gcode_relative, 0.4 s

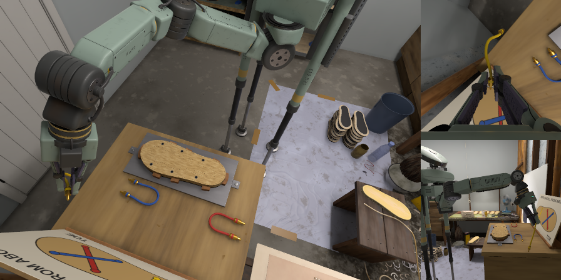R 927 -171 984, 43 -13 -89, -73 53 -43, 10. Camera 935 167 1438, -50 -27 -82, -54 84 5

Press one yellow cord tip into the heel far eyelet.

G91 G1 X4.9 Y18.9 Z4.1 A-15.7 B-3.2 C16.1 S0.0
